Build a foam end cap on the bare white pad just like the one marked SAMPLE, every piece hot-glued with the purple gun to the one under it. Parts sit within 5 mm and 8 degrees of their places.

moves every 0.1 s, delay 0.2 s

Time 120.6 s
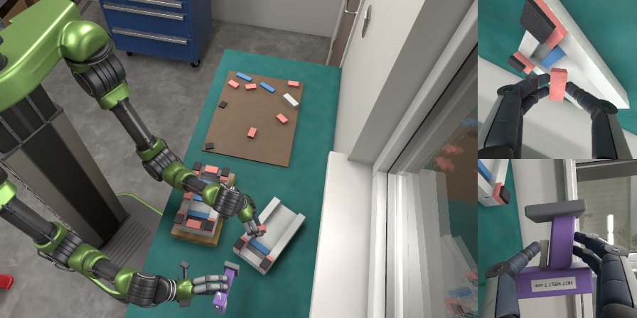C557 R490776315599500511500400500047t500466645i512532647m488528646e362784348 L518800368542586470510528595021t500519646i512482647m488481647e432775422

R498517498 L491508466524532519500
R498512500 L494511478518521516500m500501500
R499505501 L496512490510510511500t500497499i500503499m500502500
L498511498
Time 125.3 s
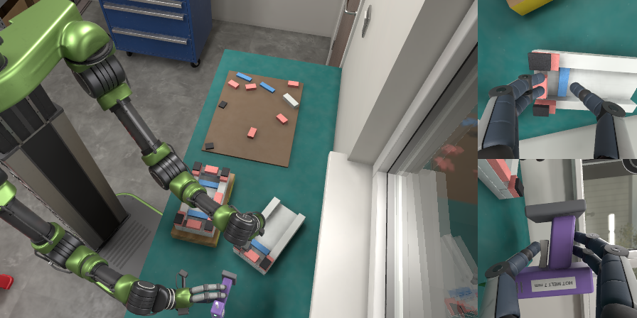C557 R489785312599500511500400500047t500466645i512532647m488528646e359785348 L513800365501600499563501577039t500528645i512473646m488473646e441764410

L497498582
L497498582501499500500
L498499582501498500500
L498499581501497500500
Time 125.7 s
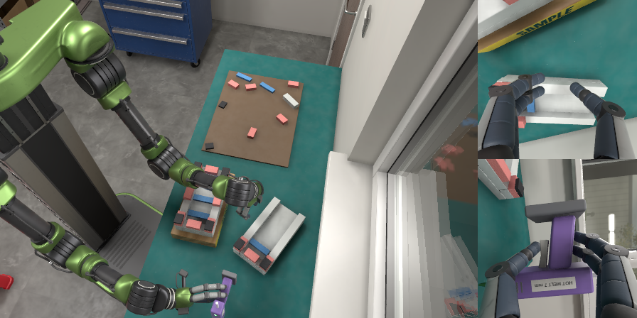C557 R489785313599500511500400500047t500466645i512532647m488528646e359785348 L513799393501600499564500577039t500529645i512473646m488473646e435775426

L497499581500496500500
L497499581501496500500
L497499581501495500500
L497499580501495500500
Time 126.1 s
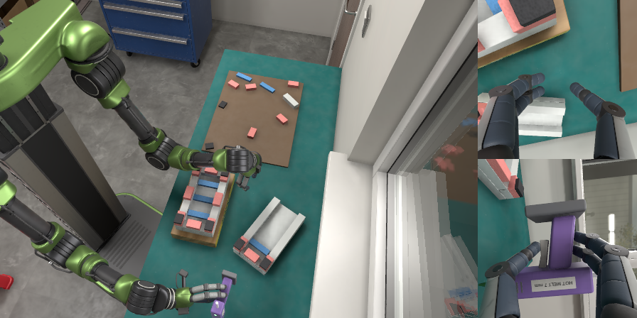C557 R489785313599500511500400500047t500466645i512532647m488528646e359785348 L512798422501600499562500579039t500529645i512473646m488473646e430781439

R500497501 L497499580501495500500
R502487504 L497500580501495500500
R507477511 L497500581501495500500
R518473527500499500500 L497500581501495500500
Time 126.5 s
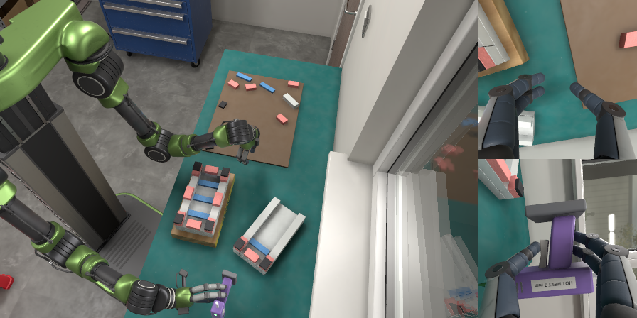C557 R489785313599500511500400500047t500466645i512532647m488528646e359785348 L511798451500600499557500582039t500529645i512473646m488473646e426784449

R529477544 L497500581500495499500
R538483556500498500500 L498500580501495499500
R541488560500498500500 L498501581501496499500
R541492561500498500500 L497501580501497500500
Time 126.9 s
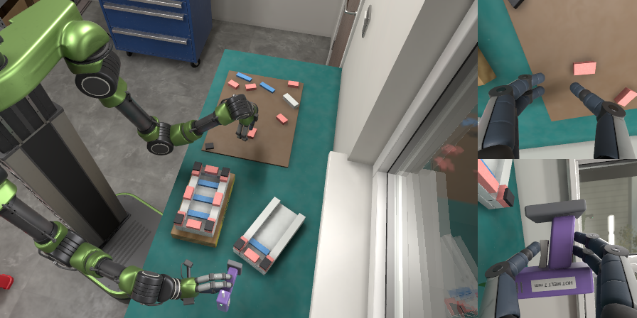C557 R495778321599500512500400500047t500466645i512532647m488528646e364784349 L511799479500600499552501585039t500529645i512473646m488473646e426784458

R540494561500498500500 L496501580501497500500
R540495561 L496500580
R540496561 L496501580
R540498562 L497502580
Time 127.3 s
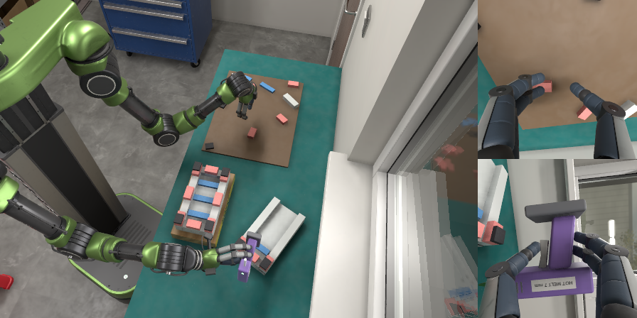C557 R510775342599500514500400500047t500466645i512532647m488528646e373780353 L510799508500600499548500588039t500529645i512473646m488473646e429782467

R540499562 L497503580
R541499561 L497503580501501499500
R541500560499501500500 L497505580501502499500
R540501560 L497507579501503499500
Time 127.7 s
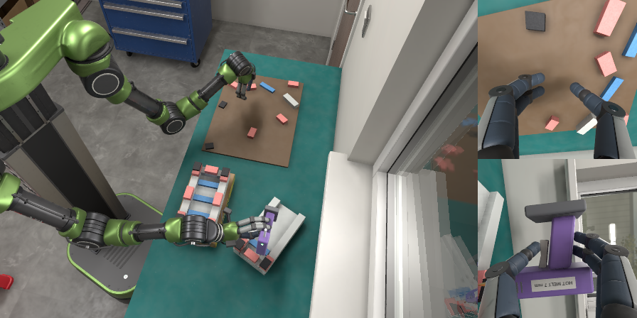C557 R525774364599500514500400500047t500466645i512532647m488528646e385775360 L510801537500600500547500588039t500529645i512473646m488473646e433777479

R539504559500502500500 L497512576501503500500
R533509551 L497521564501503500500
R526514540500502501500 L498530548
R514515523 L498528527
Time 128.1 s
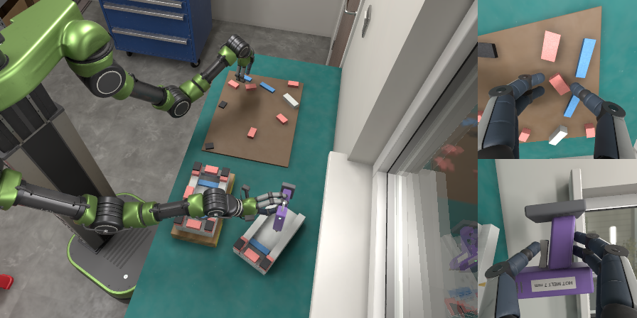C557 R540775386599500513500400500047t500466645i512532647m488528646e399764369 L509804565500600500550500587039t500529645i512473646m488473646e438769494

R505512509 L499519510501501499500
R499507501500500500500 L499508501
hold
hold
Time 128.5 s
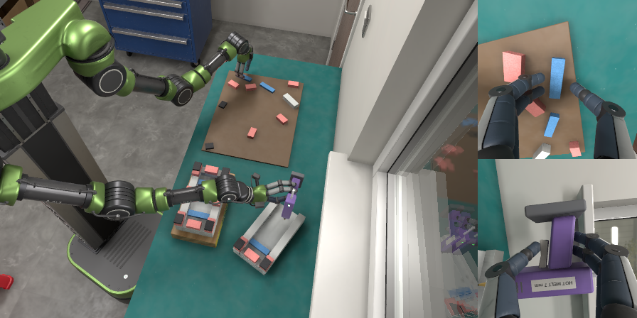C557 R548780397599500511500400500047t500466645i512532647m488528646e407754375 L509813578499600500551500586039t500529645i512473646m488473646e439764501

hold
hold
hold
R498498498 L499498498
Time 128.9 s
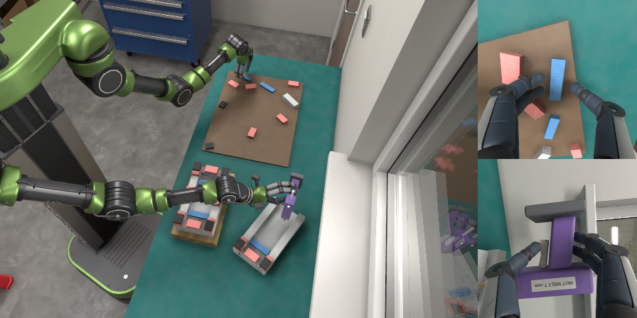C557 R547781397599500511500400500047t500466645i512532647m488528646e407754375 L509814578500600500552500586039t500529645i512473646m488473646e439764501

R497498497
L499498498
hold
hold
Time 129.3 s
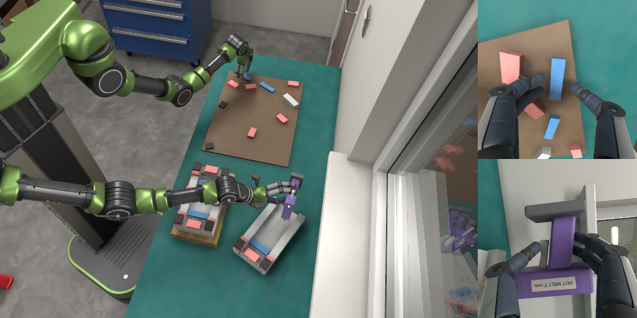C557 R548781396599500511500400500047t500466645i512532647m488528646e407754375 L509814578500600500552500586039t500529645i512473646m488473646e439764501

hold
R498503501t500509499i500495498m500496499 L498505499t500492500i500508500m500508500
R498507501t500512498i500492498m500493499 L498511499t500499500i500501500m500501500
R498509501t500513498i500491498m500492499 L498513498499500499500t500495499i500504499m500503499
R498507501 L499510499t500496500i500505500m500505500
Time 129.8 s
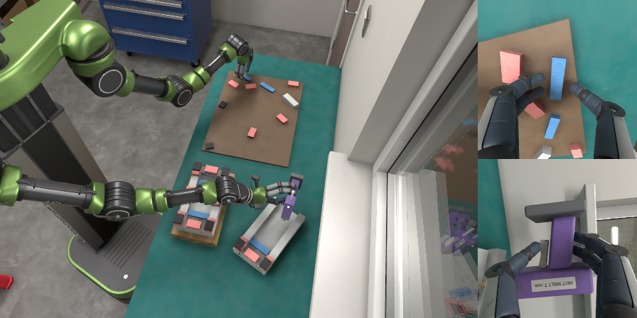C557 R547782396599500511500400500047t500466645i512531647m488528646e407754375 L509814578500600500552500586036t500527645i512474647m488474646e439764500

R493503504 Li500504500m500504500
R488500508 Lt500497501i500504501m500504501
R483499511 Lt500496500i500504500m500504500
R483499511 Lt500497499i500503499m500502499
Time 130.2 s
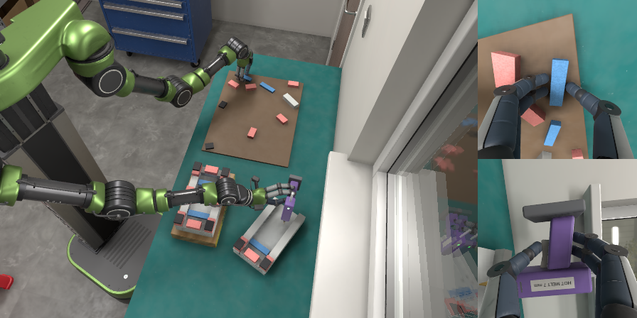C557 R547785397599500511500400500042t500469645i512529646m488526646e407754375 L509818577501600500552500586025t500522645i512479646m488479646e439764500

R488499508 Lt500492497i500506498m500506498
Lt500490497i500508498m500508498
Lt500491497
Li500507498
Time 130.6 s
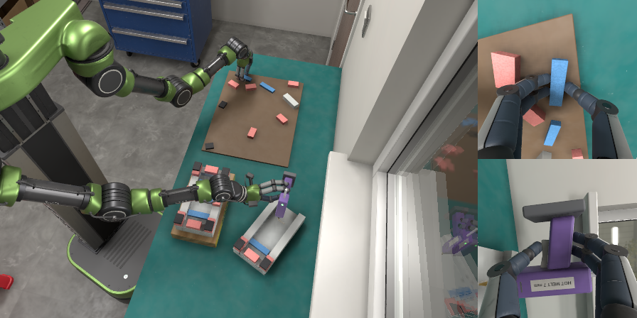C557 R542785401599500511500400500042t500469645i512529646m488526646e402759376 L509819577501600500552500586019t500518645i512482646m488482646e439764500

Lt500493498i500507498
Rt500509498i500494499m500495498 L498498500t500495499i500505499m500505499
Rt500507499i500496499m500496499 L498492500t500497499i500503499m500503499
R498497499t500506499m500497499 L499483497t500498499
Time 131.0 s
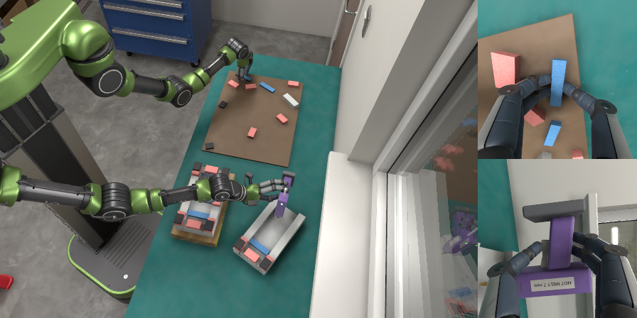C557 R542785401599500511500400500042t500469645i512529646m488526646e402759376 L509819577501600500552500586015t500516644i512484646m488484646e439764500

R498494499t500505499i500497499 L502469482500499500500t500499500i500502500m500502500
R498490499t500505499i500497500m500498500 L505461464i500501500m500501500
R499485499i500498500 L509466443
R498481498m500498500 L511476429500499501500
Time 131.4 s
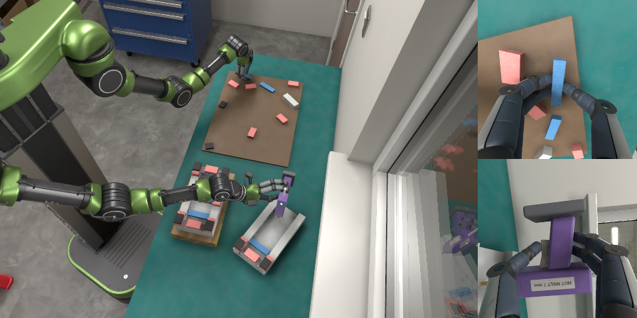C557 R542785401599500511500400500044t500467645i512530646m488527646e402760376 L509814576501600500551500586014t500516644i512485646m488485646e439765499

R497476493500499500500t500505499 L513487420t500499500
R495474485 L513491418i500501500m500501500
R493477476 L513494418t500500501
R491483469m500498499 L513495418499501500500i500500501m500500499
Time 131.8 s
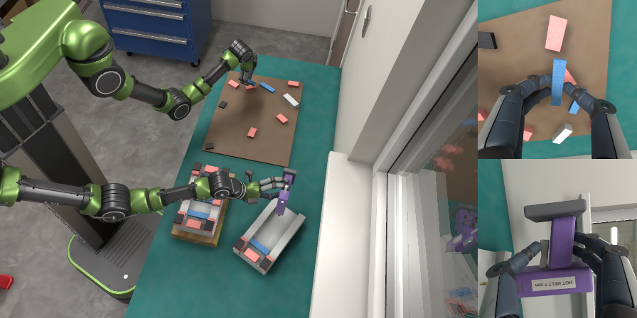C557 R542779400599500512500400500046t500466645i512531647m488528647e401760376 L513804553500600500550500586015t500517645i512484646m488485646e438772488

R491489465 L513496417
R491492464i500498500 L513496417500502500500m500499500
R491495464 L513497418500503500500i500500499
R490495464 L513497419499504500500t500500499
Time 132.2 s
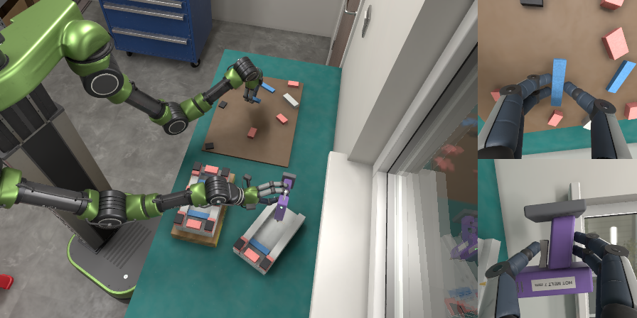C557 R539773390599500512500400500047t500466645i512531647m488528647e398764371 L518803525501600500551500586017t500518646i512484647m488484646e436777474

R490496464 L512498419499504500500
R490496463 L513497418499504500500
R490497463 L513498418499504500500t500499500m500501500
R490497463 L513498418499504500500t500497500i500502500m500502500
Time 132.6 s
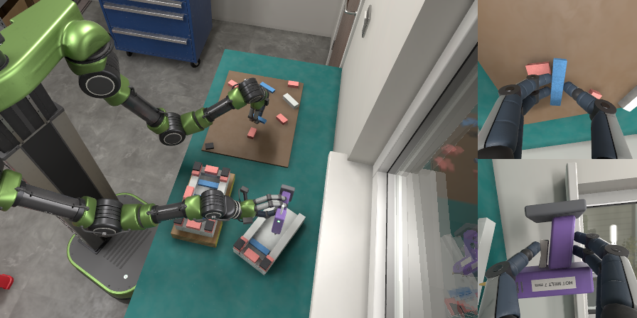C557 R537772378599500512500400500047t500466645i512532647m488528646e395767366 L523802496501600500554499584018t500518645i512483646m488483646e435779464

R491497464 L512499419500504500500t500497499
R491498463 L512499419500503500500
R490499464 L512499419499503500500t500498499m500502499
R490499463 L513499419499503500500t500499500
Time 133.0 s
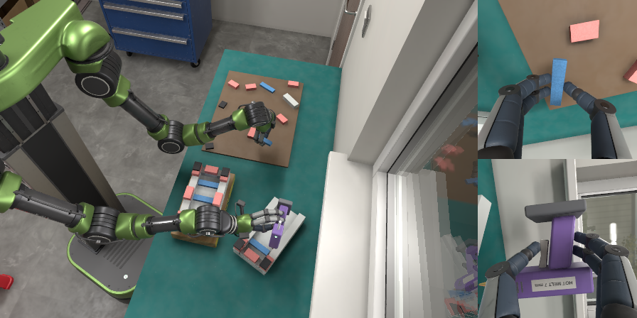C557 R534771365599500512500400500047t500466645i512532647m488528646e393769360 L528802467501600500558499581017t500517646i512483647m488483647e438779454

R490499463 L513499419499503500500
R490499463 L513500419i500501500m500501500
R490500464 L512500418500502500500t500499500
R490500464 L512501419
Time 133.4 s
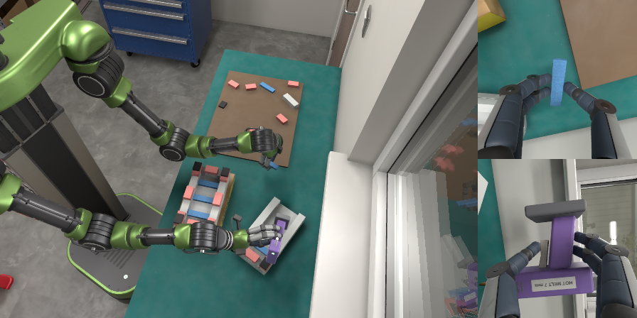C557 R531771352599500512500400500047t500466645i512532647m488528646e391770355 L533802438500600500561500579017t500517645i512484647m488484646e443775443

R490501464 L512502419
R490503464 L512503421
R491506467 L511509428
R492508472 L508514440
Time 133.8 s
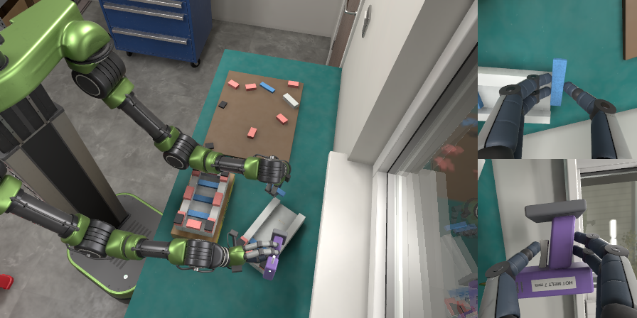C557 R528772339599500512500400500047t500466645i512532647m488528646e389771350 L538803409500600501563500578017t500517646i512483647m488484647e450767430

R494509481 L504515463
R496508491 L501512484
R498505497 L499507497
hold
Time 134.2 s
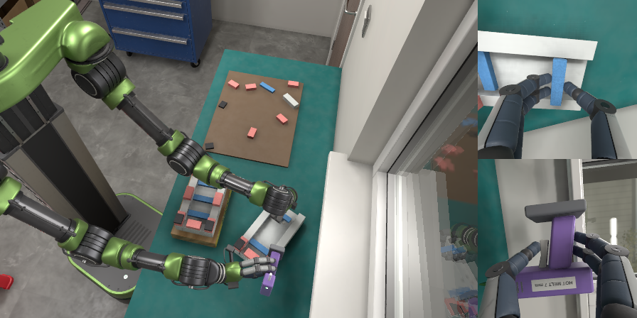C557 R525775328599500512500400500047t500466645i512532647m488528646e388771346 L542807387500600501563499578017t500518646i512483647m488483647e457755417

L499500501499499500500
hold
hold
L497500500
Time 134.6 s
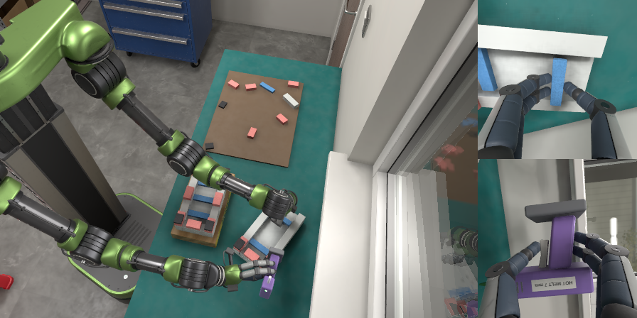C557 R525777328599500512500400500047t500466645i512532647m488528646e387771346 L542809386500600500562500578017t500518646i512483647m488483647e457755417

L496502500499500499500
L496508500
L497515500
L498516500
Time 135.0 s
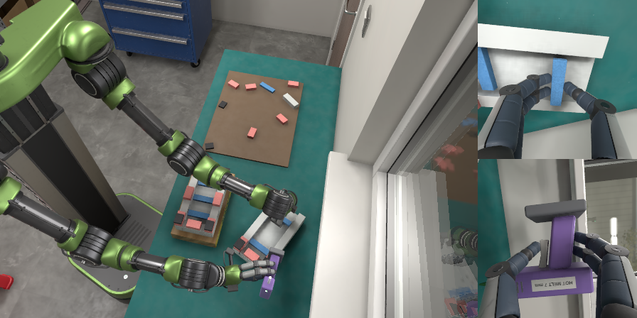C557 R525777327599500512500400500047t500466645i512532647m488528646e388771346 L542810386500600499562500579017t500518646i512483647m488483647e456755417

L498513500
L499507501
hold
hold
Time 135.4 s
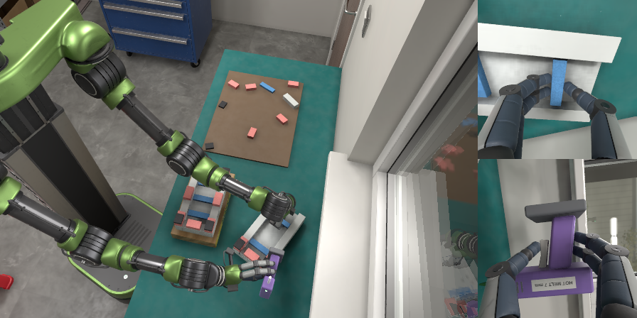C557 R525777328599500512500400500047t500466645i512532647m488528646e388771346 L542815386501600499562500579017t500518646i512483647m488483647e456756417

hold
R499496500 Lm500501500
R499493500 Lt500499500i500501500m500501500
R499490500 Lt500501500i500499500m500499500
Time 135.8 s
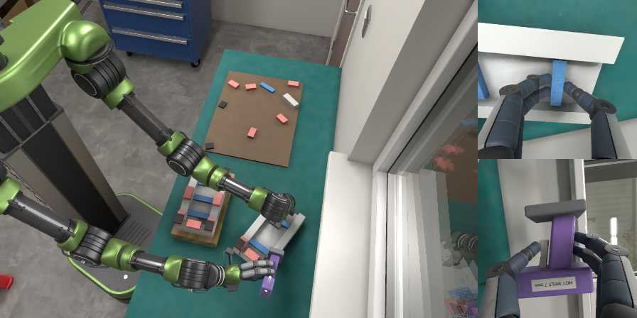C557 R525777328599500512500400500047t500466645i512532647m488528646e388771346 L542816386501600499562500579017t500517646i512483647m488483647e456756417

R498488501 L498498500t500503500i500498500m500498500
R498487502 L498492500t500504500i500496500m500496500
R497486502 L499483502t500505500i500495500m500495500
R496487503 L504471511499502500500t500511500i500489500m500489500
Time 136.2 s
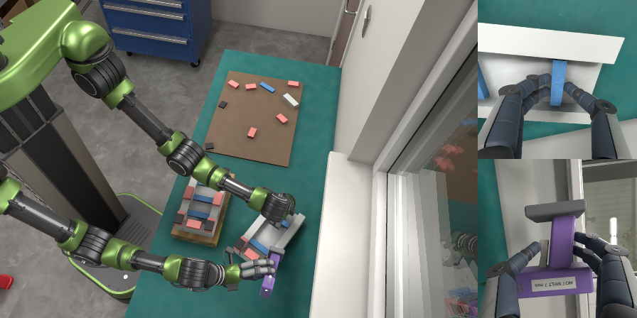C557 R525774328599500512500400500047t500466645i512532647m488528646e388771346 L542816386501600499562500579020t500519646i512482647m488482647e456756417

R494488505 L510465524499506500500t500509500
R493490507 L520470542497511500500
R492492508 L528480558496514500500
R491493509500499500500 L534490568494517499500
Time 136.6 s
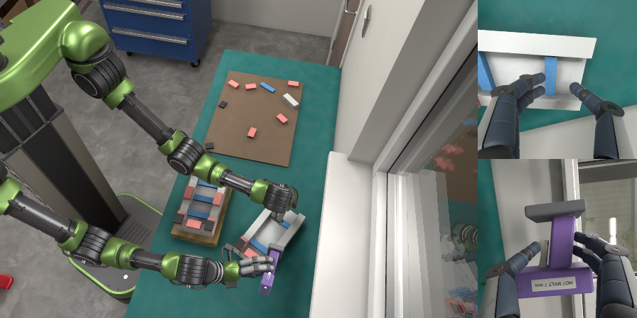C557 R524770329599500512500400500047t500466645i512532647m488528646e388771346 L544806391501600498565501576040t500529646i512472647m488472647e456757419

R491496509 L535494571494518498500
R491497509500499499500 L535497572494518496500
R492499508500499499500 L534497571494518495500
R494500505 L534499571495519495500
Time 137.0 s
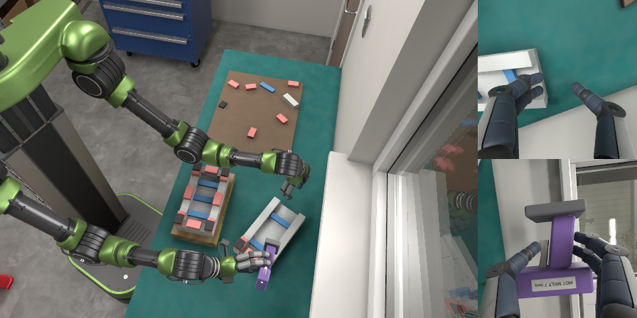C557 R522768331599500513500400500047t500466645i512532647m488528646e386773347 L554803411500600492578505563042t500530646i512471647m488471647e460759432

R496500503 L534501570495519494500
R497501501 L532504566496518493500
L528506559496516493500
L519509542497511495500
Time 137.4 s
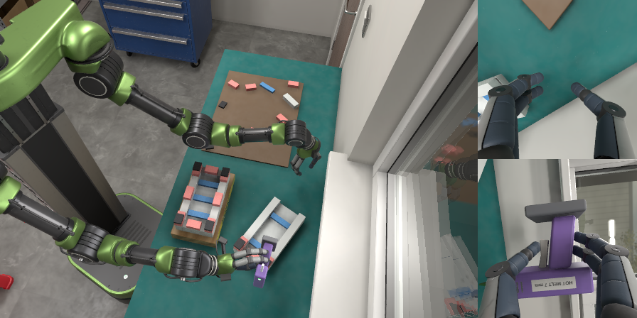C557 R520768334599500514500400500047t500466645i512532647m488528646e384774348 L569803439502599484591504540043t500530646i512471647m488471647e465757446

L511511524498506497500
L503509509499503498500
hold
hold
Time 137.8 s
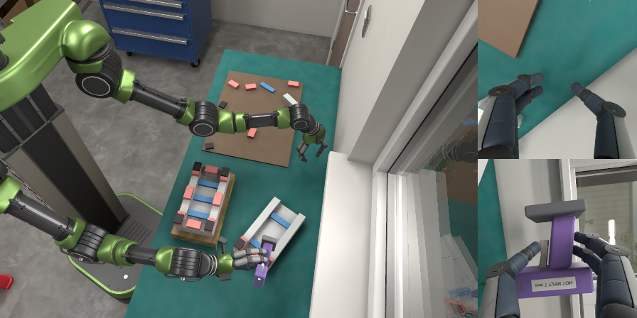C557 R520769334599500514500400500047t500466645i512532647m488528646e384774348 L576807453505598480596501528043t500530646i512471647m488471647e469753456

hold
hold
hold
hold
hold
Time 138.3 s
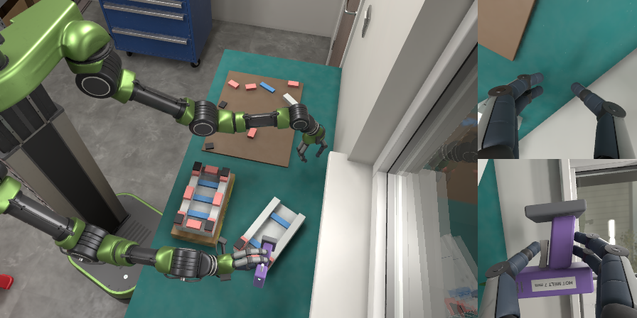C557 R520769334599500514500400500047t500466645i512532647m488528646e384774348 L576808453506598480596500528043t500530646i512471647m488471647e469753457

hold
B501501504
B502504516
B504509534
L499500502 B506514550
B508517560
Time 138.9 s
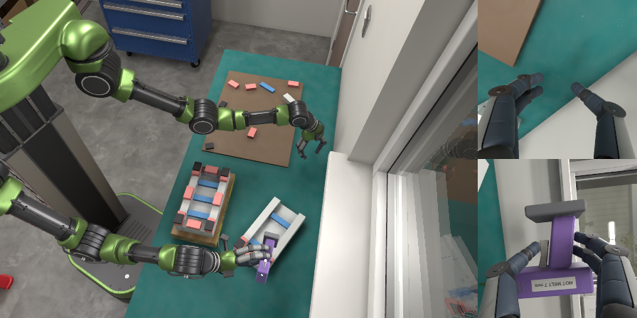C557 R523769339599500517500400500047t500466645i512532647m488528646e386774349 L576808460507598481595500531043t500530646i512471647m488471647e469753459

B509518566
B509518567
B507517562
L497496498 B506514551
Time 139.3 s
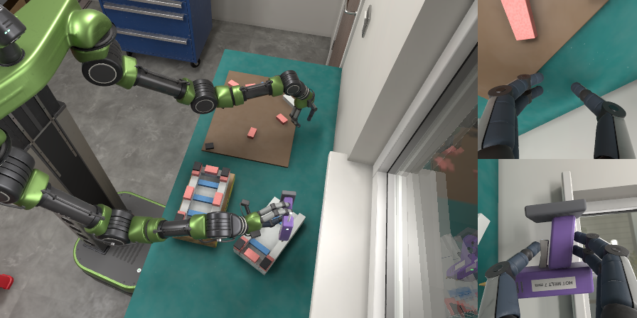C557 R542769378594500535500400500047t500466645i512532647m488528646e403774361 L572809506510598482588500547043t500530646i512471647m488471647e466753483

B504510536
B502505518
hold
hold
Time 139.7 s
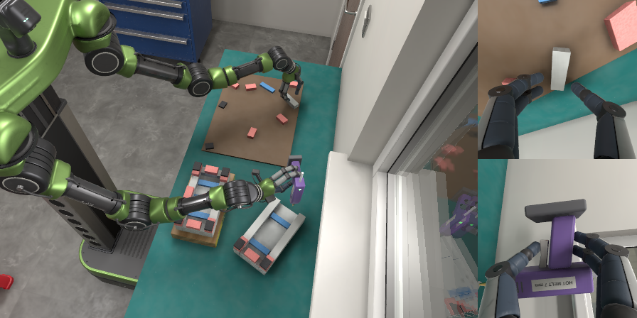C557 R550769408588500547500400500047t500466645i512532647m488528646e416774374 L562808539512598483581500559043t500530646i512471647m488471647e460753504

hold
hold
hold
R499499500 L500509498
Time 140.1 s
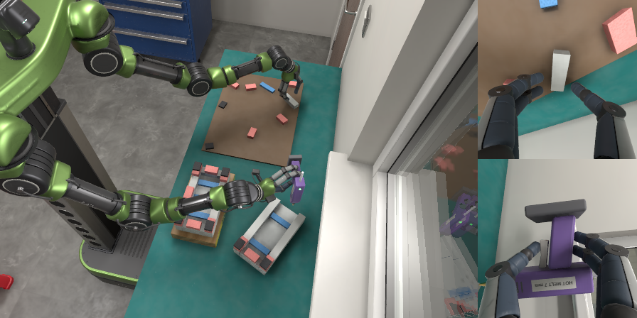C557 R550769407588500547500400500047t500466645i512532647m488528646e417774374 L562808538512598483581500559043t500530646i512471647m488471647e460753505

L502517495500501500500
L502521495
L500518497
L498513499
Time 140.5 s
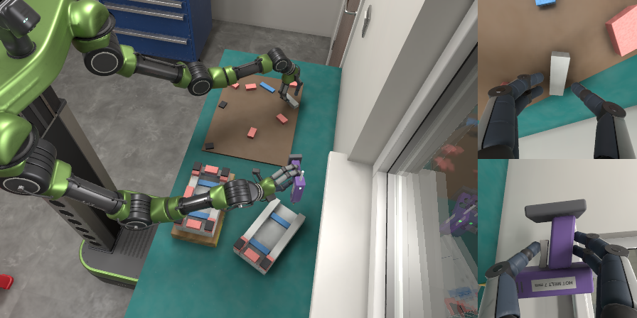C557 R550769407588500547500400500047t500466645i512532647m488528646e417774374 L563812538512598483581500558043t500530646i512471647m488471647e461752505

R498498500 L498509500
hold
hold
hold
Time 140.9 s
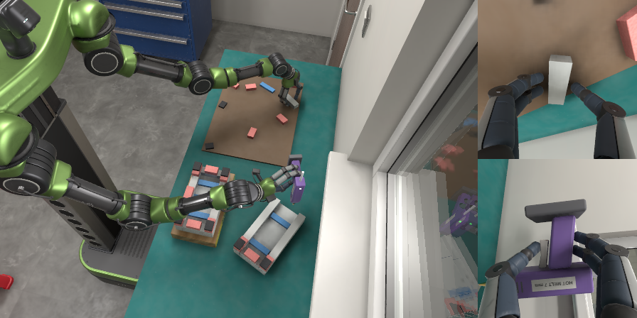C557 R550769407588500547500400500047t500466645i512532647m488528646e417774374 L563817537512598483582500558043t500530646i512471647m488471647e462751505

R499519497t500507499i500496499m500497500 L498498498t500495500i500505500m500505500
R498538496t500511498i500493498m500494499 L498497497i500506500m500506500
R498547496t500513498i500491498m500492499 Lt500494500i500506500
R497538498 L498498498t500494500i500506500m500506500
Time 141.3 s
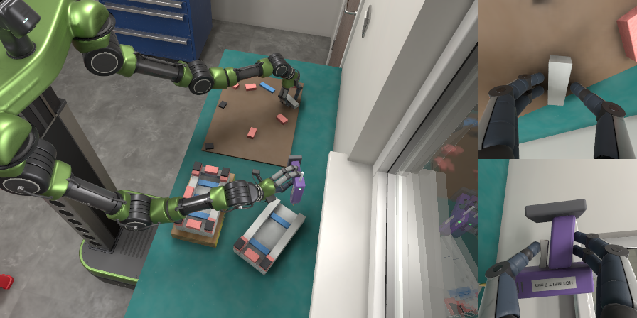C557 R550772407588500547500400500047t500466645i512531647m488528647e417774374 L563817537512598483581500558038t500528646i512473647m488473647e462751506

R493522503 Lt500499500i500502500m500501500
R488510507 Lt500496499i500504499m500504499
R484501511 Lt500492497i500507498m500507498
R484499511 Lt500489497i500509498m500509498
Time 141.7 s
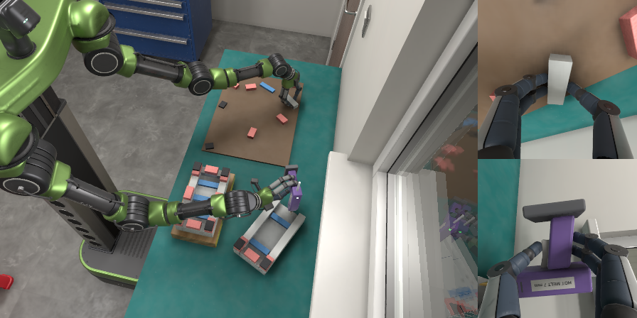C557 R549785406588500547500400500042t500469645i512530646m488526647e414776374 L563817537512598483582500558028t500523646i512478647m488478647e461751505

R488498508 L498498499i500508498m500508498
R494498503
Lt500494498m500506498
Lt500496499i500504499m500504499
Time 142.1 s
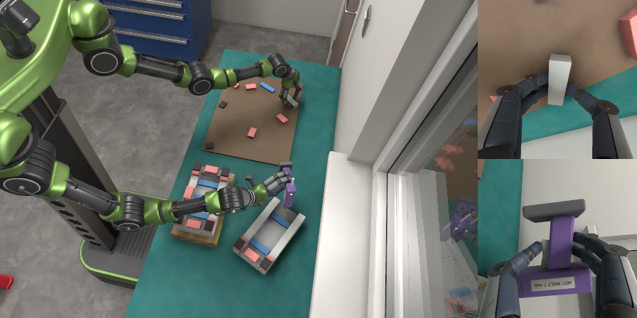C557 R544785410588500547500400500042t500469645i512530646m488526647e410779375 L563817537512598483581500558021t500519645i512481647m488481646e461751505

Lt500498499i500503499m500503499
L498497499t500499500i500502499m500502500
Rt500507499i500495499m500496499 L498491499m500501500
Rt500506499i500496499m500497499 L498482497500499499500m500502500
R499494499t500505499i500497500 L497469485500498500500
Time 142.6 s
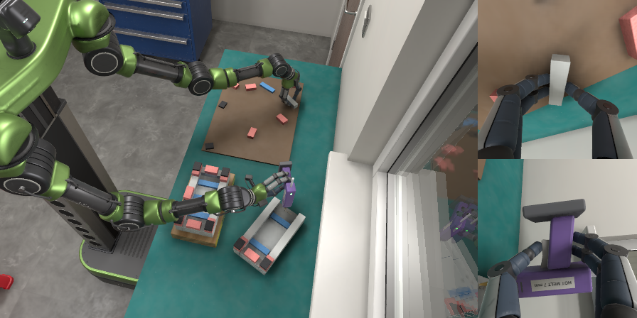C557 R544785410588500547500400500042t500469645i512530646m488526647e409779375 L563817537512598483582500558020t500519645i512482646m488482646e461752505

R498489499t500505499i500497500m500498499 L495460468
R497479498t500505499i500497500 L494463448501497501500
R495472495 L492474432501495501500i500501500
R487471486i500497500m500498500 L491485423501495501500
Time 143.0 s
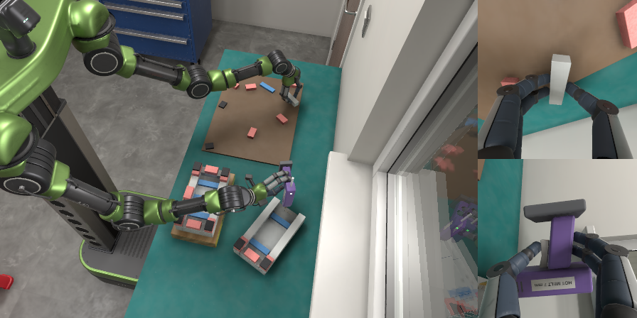C557 R544784411588500547500400500045t500467645i512531646m488527647e409779375 L563808533513598483581500559020t500519645i512482646m488482646e459755502

R479475477500499500500 L491490420501495501500
R471483469 L491493420500495501500i500502500
R468487467500498500500t500505499i500497499 L491494420500495501500
R466492465 L491495421500496501500
